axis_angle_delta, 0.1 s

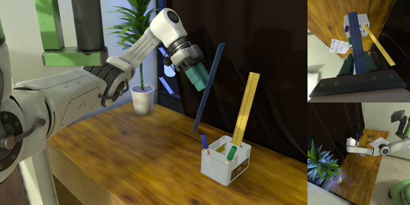R 691 541 281, 51 -40 -76, 62 78 0, 33. Camera 556 -260 579, -2 91 -41, 100 2 -2

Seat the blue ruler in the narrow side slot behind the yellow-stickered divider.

position: 0.7 -0.4 0.1; rotation: -0.63 -0.77 0.00 2.2; gripper: 2.7
